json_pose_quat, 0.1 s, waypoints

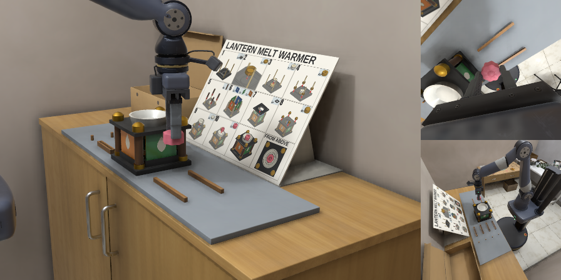R 473 -164 125, 0 -1 -100, -33 -94 1, 42. Base. Camera -37 -1075 414, 53 80 -29, 84 -55 1
{"arm": {"position": [0.473, -0.164, 0.125], "rotation": [0.005, 0.986, -0.166, 0.003], "gripper": 0.042}, "base": [0.000, 0.000, 0.000]}

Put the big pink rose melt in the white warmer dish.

{"arm": {"position": [0.482, -0.067, 0.181], "rotation": [0.003, 0.981, -0.193, -0.001], "gripper": 0.036}}
